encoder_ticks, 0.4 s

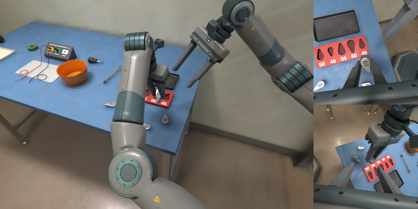R joints 97 4 -47 67 -97 99 -34, 698 96 206, 19 52 -83, 97 5 25, 76. L joints 100 26 -68 62 -83 103 -17, 747 171 112, 8 -29 -95, -84 -53 9, 32. Torso joints 459. Camera 283 438 618, 60 -33 -73, -50 -87 -2
3157,2093,1513,2809,941,3176,1665,76,3191,2342,1273,2752,1099,3219,1858,32,459

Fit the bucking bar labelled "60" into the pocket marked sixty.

3163,2074,1491,2783,931,3182,1647,76,3174,2360,1309,2795,1185,3188,2266,0,459
